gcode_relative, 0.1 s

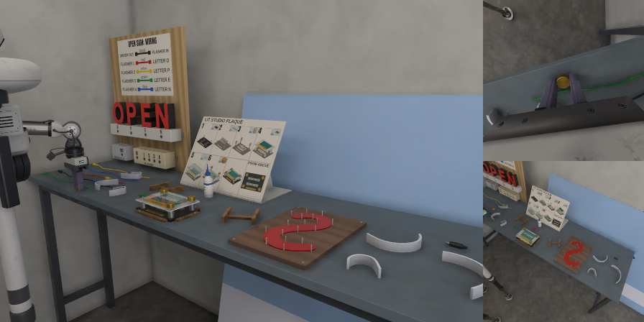R 599 119 15, 1 0 -100, 35 94 0, 24. Base. Camera -462 -1050 406, 90 39 -21, 40 -92 -2

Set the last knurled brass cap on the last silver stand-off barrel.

G91 G1 X0.0 Y0.0 Z12.5 A0.0 B0.0 C0.0 S0.0
